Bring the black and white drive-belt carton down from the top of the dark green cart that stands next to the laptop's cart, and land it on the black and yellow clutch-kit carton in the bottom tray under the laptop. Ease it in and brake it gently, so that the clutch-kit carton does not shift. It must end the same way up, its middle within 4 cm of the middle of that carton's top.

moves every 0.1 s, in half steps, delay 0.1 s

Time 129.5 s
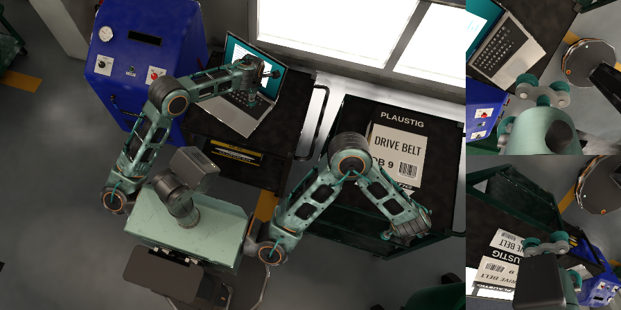C567 R613811309501600503412503452040e559712337 L502803435500600499491499400040e444723389

hold
R499500501 L497500500
R499502504500496503500 L493500501
R497506508501492507500 L483500503503500500500
R497510511504490510500 L476502504503498500500
R496514516504486513500 L466504506503498500500
R493520521506482517500 L455504509506498500500
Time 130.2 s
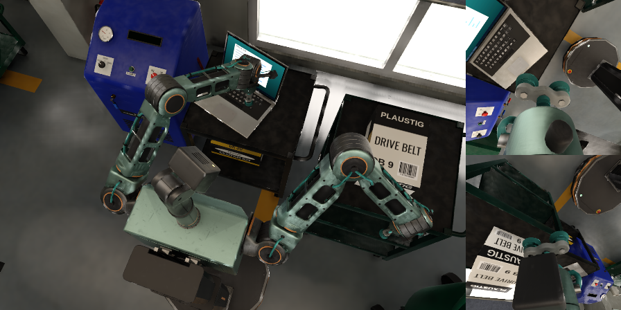C567 R612812310498600504414500449040e561713336 L500803436500600500491500400040e441722389

R493522527506478520500 L445504513508496500500
R493524530509476523500 L435504514508496500500
R493524533511474523500 L426504514510496501500
R493524530514474523500 L421506514510496501500
R493524530516476521500 L419506516510494501500
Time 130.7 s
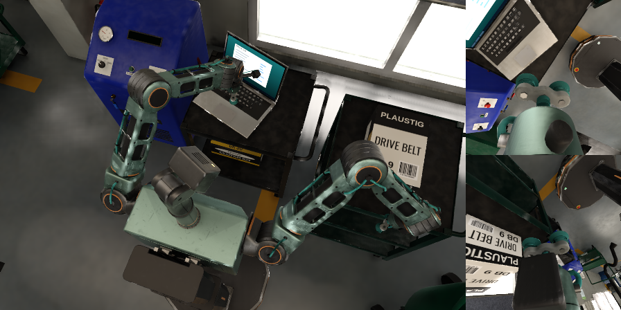C567 R611819318476597509429489431040e569718332 L484805439500600507495507400040e430715390

R494524531518476521500 L419508516511494500500
R494524531518476521500 L419508516511494500500
R494524528518478521500 L419508516511496500500
R494524528520480520500 L419508516513496501500
R494524528523480520500 L419508516513494501500
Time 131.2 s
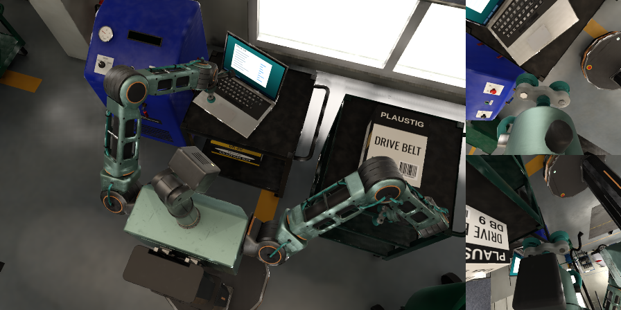C567 R609825325456589515447488416040e581725324 L464807443500599517499517401040e416710390

R496524530524480518500 L419506516511494500500
R496524530525480517500 L419508516511494500500e456490493
R496522527527482518500 L419510516514494500500e459490493
R497522525528484517500 L419510516514494500500
R497522525530486516500 L419508516514494500500
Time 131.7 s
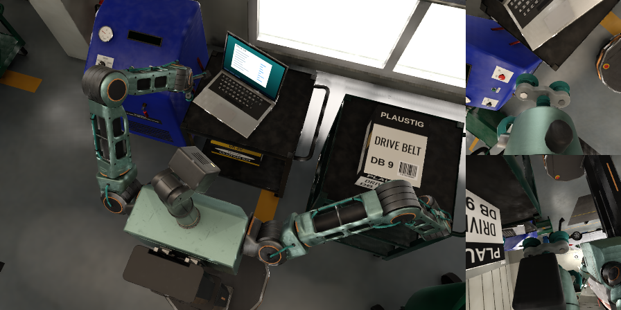C567 R608832334436573524467502406040e593738312 L440810448499596530505530405040e403707389

R499520527530488516500 L419510516514494500500
R499518527531490514500 L418510517516494499500
R499520524533492513500 L419510518516494499500
R500520523533492513500 L419510516516494499500
R501518521534494511500 L419512516517492497500
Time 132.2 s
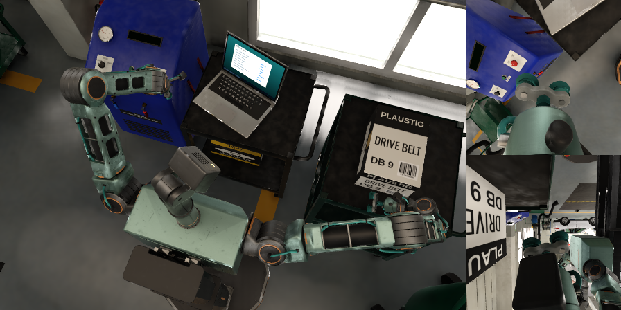C567 R607838342424555534476526406040e602757298 L418812453499590543511542410040e389707389

R503516520535498510500 L421512517517492497500
R504514518537500508500 L421512517518494499500
R506512517535502507500 L422512516520494497500
R507510516535504504500 L426512514518492496500
R507506513531508503500 L439512513517494497500
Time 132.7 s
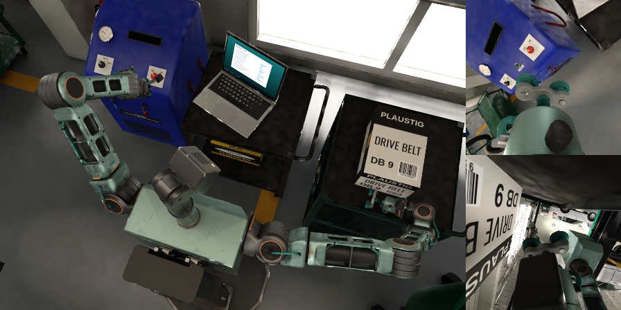C567 R608843347418534546476553419040e603778283 L396816458498582557518556419040e372711388

R508502508527510501500 L456510510513496499500
R510502507523510500500 L467506507510496499500
R511502503521510499500 L472504506510496499500
R511500500525514497500 L472506506510496499500
R510498499530518496500 L472506506508498497500
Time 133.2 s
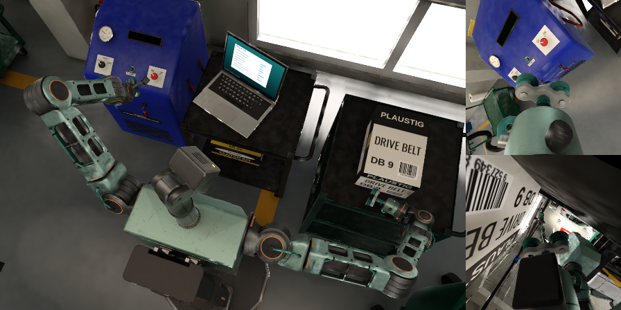C567 R610844349422520560469571436040e601785272 L384818461498575566523565427040e361715387

R508496494528522494500 L482504504507498499500
R510494487524526493500 L490502501
R511494483521528493500
R510492482518530493500e467520439
R506492480517532492500 L500500500
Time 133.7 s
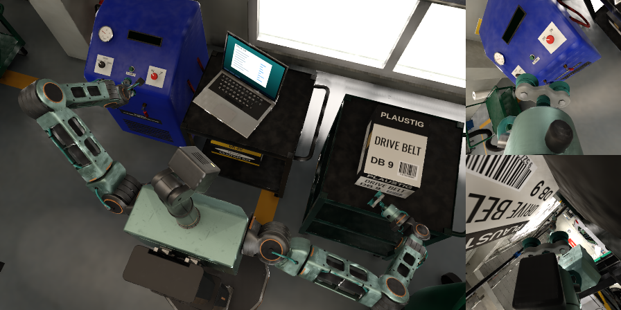C567 R613842347438507578464585463040e595794259 L380819462497572570525568431040e356718387

R501492479514532489500
R500494480513532490500
R500496483511532489500
R499496484511534489500
R499498484508534489500
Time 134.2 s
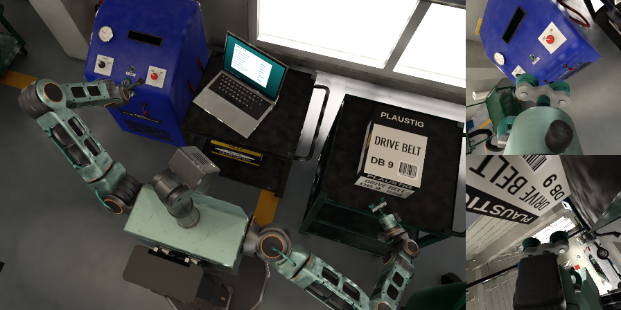C567 R614841342462501592464592484040e585797243 L380819462497572570525568431040e357718387

R501498487507532487500
R501500490507532487500
R504502496506534486500
R510500501504534484500
R513500507501532484500
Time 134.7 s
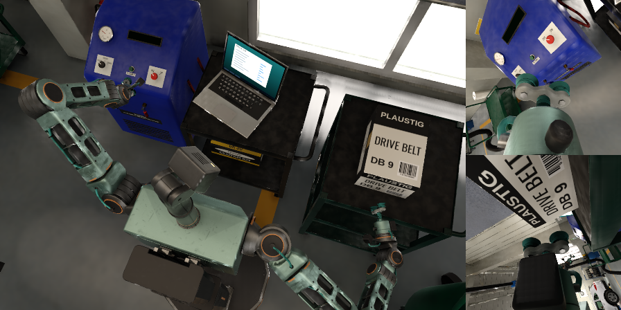C567 R614840339495497600475597502040e576799234 L380819462497572570525568431040e357718387

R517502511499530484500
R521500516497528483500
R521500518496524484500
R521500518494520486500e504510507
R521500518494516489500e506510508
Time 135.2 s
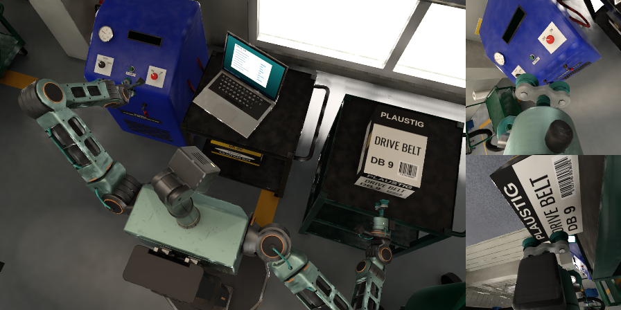C567 R619840343522497598491599505040e574802233 L380819462497572570525568431040e357718387

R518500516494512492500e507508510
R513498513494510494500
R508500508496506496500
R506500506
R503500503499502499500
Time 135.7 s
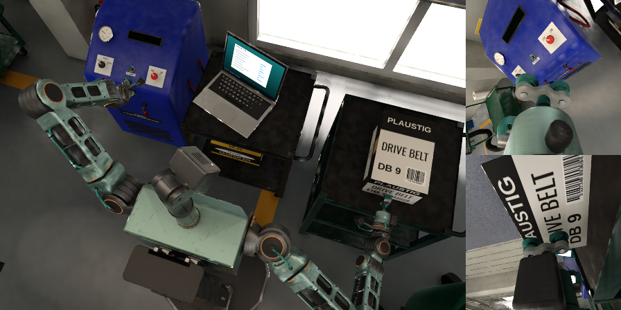C567 R623840347532500595499600500040e576804236 L380819462497572570525568431040e357718387

hold
hold
R507502496
R514506492500500500460
R527510487
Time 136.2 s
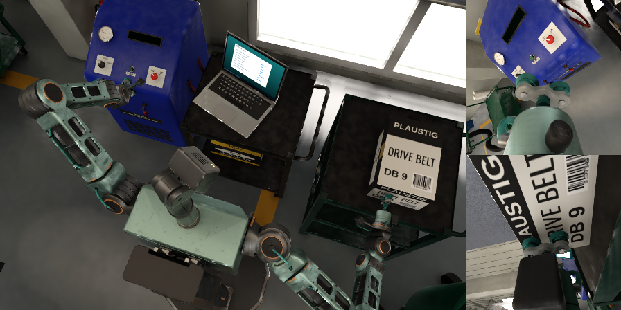C567 R624841347533500595500600500040e576804236 L380819462497572570525568431040e357718387

R538514484
R542514491
R538512501
R525508514
R514502523500502500500
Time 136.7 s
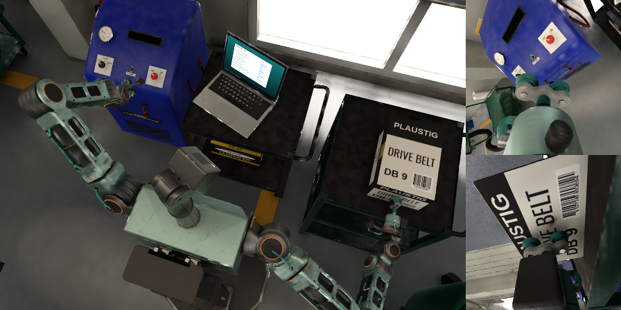C567 R633844344532500595500600500000e578805239 L380819461497572570525568431040e357718387

R506500520
R504500513
hold
R501500504
R500496503503500500500
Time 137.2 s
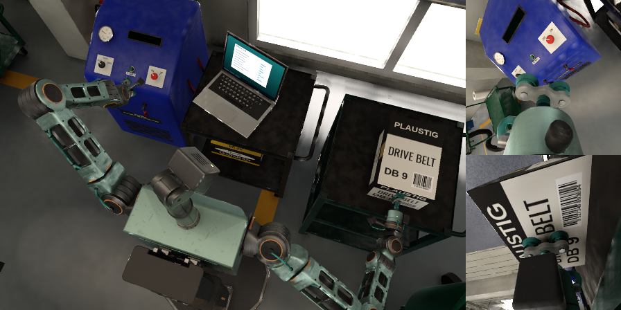C567 R636844348533500594500600500000e581807242 L380819461497572570525568431040e357718387

R500492503504500499500
R500482503507500499500
R499474499511500497500
R497468497514500494500
R497466497517500494500
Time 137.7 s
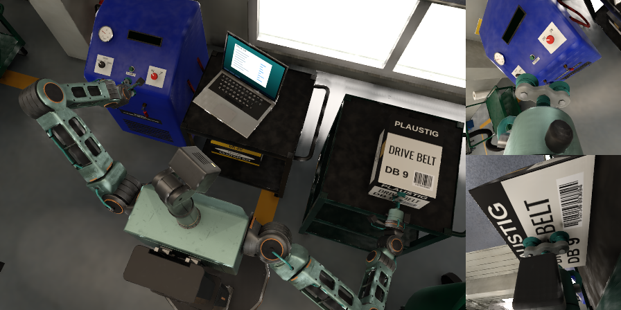C567 R636842349533498594501600502000e580806242 L380819462497572570525568431040e357718386

R499466496517500494500
R499468496517500494500
R497468497517500494500
R497468497517500494500e487524499
R497476497518500493500e487526499
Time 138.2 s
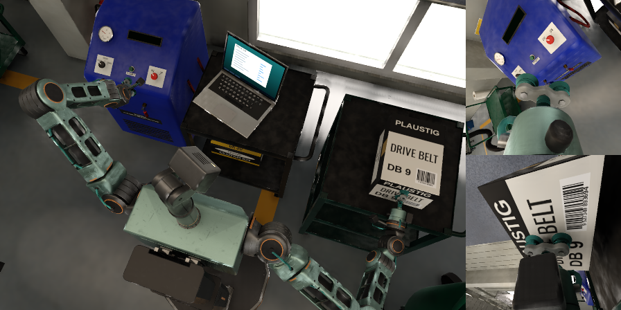C567 R636834348532487594504599512000e579808241 L380819462497572570525568431040e357718387

R499484499514502494500e490520499
Re494512500
R500494500510500496500
R499496499
hold
